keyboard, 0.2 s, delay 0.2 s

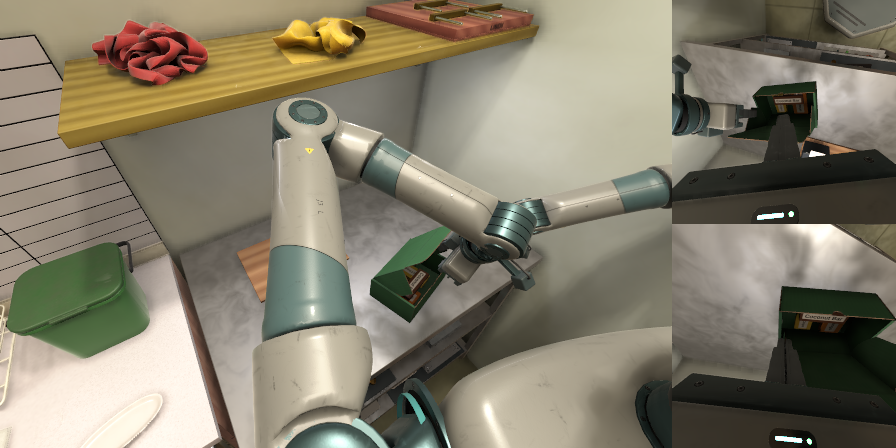R 305 673 589, -44 81 39, -70 -4 -71, 1. L 246 561 430, -1 90 44, -68 32 -66, 0. Base. Camera 809, -1 70 71, 100 1 0

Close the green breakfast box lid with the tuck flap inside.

R> x1 L> a4 r10 w28 k2 l2
